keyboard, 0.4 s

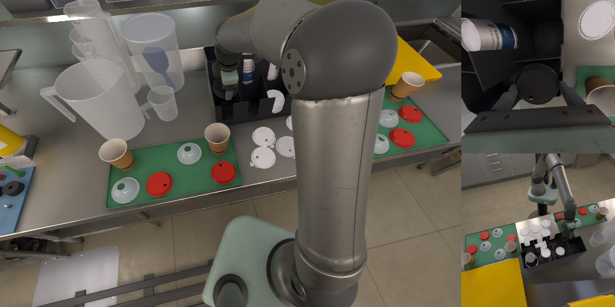R -17 485 562, -7 95 32, 19 32 -93, 87. Base. Head 20 60. Camera 672, 0 87 50, 100 0 0

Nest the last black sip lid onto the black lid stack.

> a2 f36 w7 k6 l1 x6
